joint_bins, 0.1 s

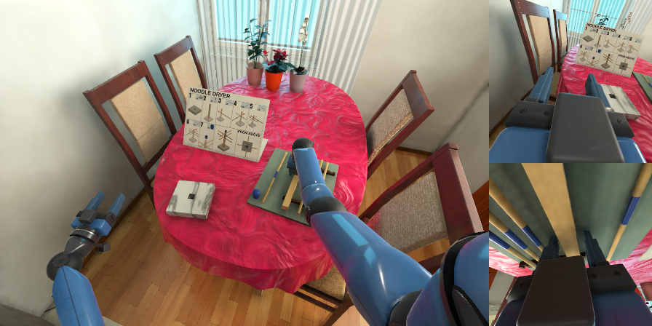R joints 16 47 41 -7 -71 -155, 716 -424 32, 25 -19 -95, 63 78 0, 49. L joints 24 7 92 81 -45 -77, 656 298 176, 93 -36 0, -36 -93 0, 62. Torso joints 610. Base. Head -14 45. Camera 109 -20 782, 69 -18 -70, -25 -97 0

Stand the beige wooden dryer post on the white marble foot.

128 128 128 128 128 128 25 128 128 128 128 128 128 168 128 128 128 128 128 128
